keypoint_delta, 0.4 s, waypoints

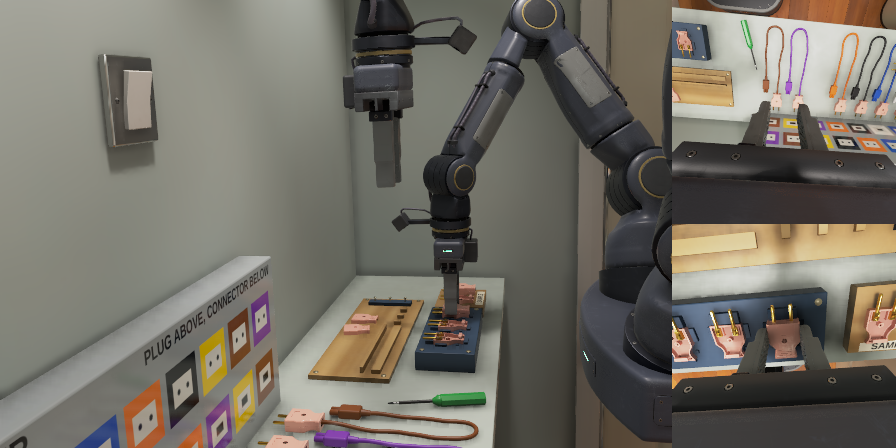R 184 364 1175, 0 100 0, 24 0 97, 35. L 56 91 796, 1 100 0, -25 0 -97, 30. Base. Camera 417, -1 18 98, 100 5 0

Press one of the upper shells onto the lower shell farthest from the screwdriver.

R500507499503500510498500491 L500500500 B500500500
